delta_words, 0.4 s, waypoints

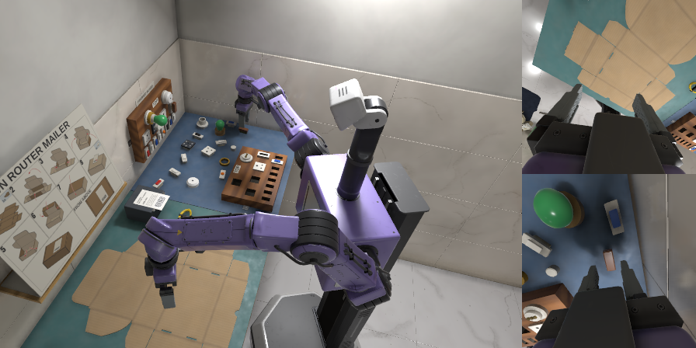R -3 1095 1500, 0 100 -1, 36 1 93, 42. L -171 888 493, 0 100 0, -18 0 98, 94. Base. Camera 1162, 5 69 72, 100 -7 0

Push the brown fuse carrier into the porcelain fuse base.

R right 1 down 39 away 1 tipaway 0 L near 1 B500500500
